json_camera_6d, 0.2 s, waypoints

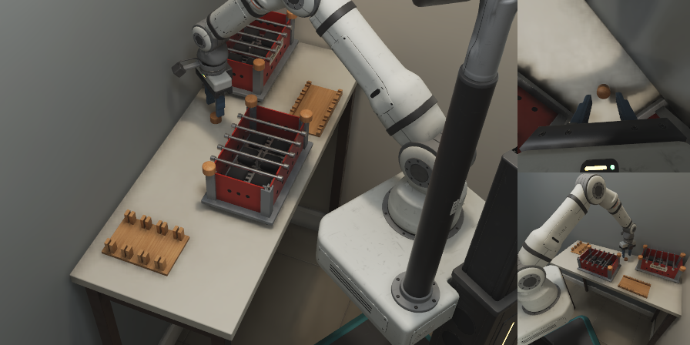R -110 -169 1819, 0 68 74, -48 -64 59, 44. Base. Camera 1271, 0 -68 -73
{"arm": {"position": [-0.110, -0.169, 1.819], "rotation": [-0.875, 0.355, -0.328, -0.484, -0.644, 0.592], "gripper": 0.044}, "base": [0.000, 0.000, 0.000]}

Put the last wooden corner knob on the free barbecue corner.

{"arm": {"position": [-0.110, -0.156, 1.832], "rotation": [-0.875, 0.355, -0.328, -0.483, -0.645, 0.592], "gripper": 0.044}, "base": [0.000, 0.000, 0.000]}
